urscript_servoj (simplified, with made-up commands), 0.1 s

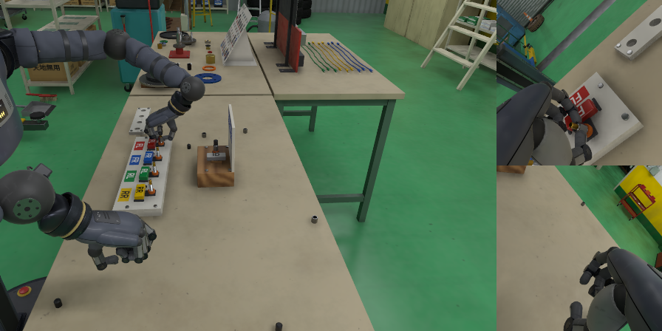R joints 95 107 -99 126 82 -48 6, 399 -420 123, 6 1 -100, 96 26 6, 15, tips 17 26 106, 17 68 108, 7 44 74, -10 40 66, -21 39 59. L joints 86 26 -103 75 114 -108 -144, 476 179 41, -6 1 -100, 97 -24 -6, 3, tips 18 -34 106, 19 -58 108, 7 -45 63, -10 -43 56, -22 -42 51. Torso joints 654. Base. Camera 475 -926 621, 22 82 -52, 97 -24 3
right: servoj([1.6594, 1.8724, -1.7213, 2.2067, 1.4355, -0.8296, 0.1061])
right: rq_move(216)
right: set_thumb([0.017, 0.026, 0.106])
right: set_index([0.017, 0.068, 0.108])
right: set_middle([0.007, 0.044, 0.074])
right: set_ring([-0.010, 0.040, 0.066])
right: set_little([-0.021, 0.039, 0.059])
left: servoj([1.5050, 0.4536, -1.7993, 1.3097, 1.9865, -1.8855, -2.5170])
left: rq_move(247)
left: set_thumb([0.018, -0.034, 0.106])
left: set_index([0.019, -0.058, 0.108])
left: set_middle([0.007, -0.045, 0.063])
left: set_ring([-0.010, -0.043, 0.056])
left: set_little([-0.022, -0.042, 0.051])
set_torso([0.654])
set_base([0.000, 0.000, 0.0000])

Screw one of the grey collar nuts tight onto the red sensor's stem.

right: servoj([1.6622, 1.8721, -1.7163, 2.2062, 1.4406, -0.8358, 0.1047])
right: rq_move(217)
right: set_thumb([0.017, 0.025, 0.107])
right: set_index([0.018, 0.067, 0.108])
right: set_middle([0.007, 0.043, 0.073])
left: servoj([1.5162, 0.4479, -1.8125, 1.3097, 1.9900, -1.8862, -2.5323])
left: rq_move(255)
left: set_thumb([0.018, -0.042, 0.102])
left: set_index([0.020, -0.048, 0.103])
left: set_little([-0.021, -0.042, 0.051])
set_torso([0.652])
set_base([0.000, 0.000, -0.0003])
